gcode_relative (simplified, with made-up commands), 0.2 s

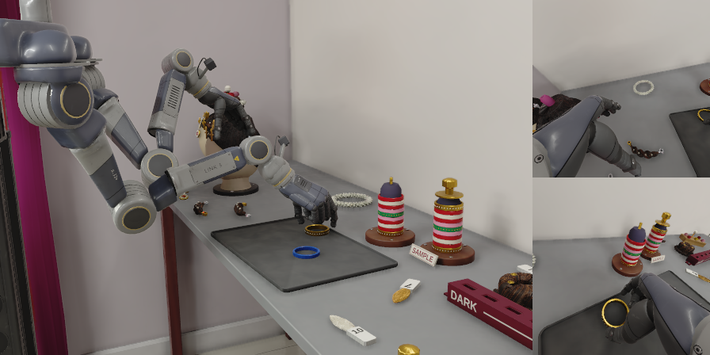R 625 -40 795, 23 32 -92, 81 -59 0, 44, tips 15 6 125, 15 87 126, 6 43 74, -10 41 66, -21 39 60. L 474 221 982, 16 -30 -94, -88 -48 0, 96, tips 15 12 123, 21 -106 124, 4 -106 125, -13 -107 122, -28 -104 102. Base. Camera 228 -1309 1209, 21 95 -22, 98 -22 -3

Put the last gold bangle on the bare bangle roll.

T1 G91 G1 X-0.3 Y0.0 Z-9.7 A0.0 B0.0 C0.0 S44.0
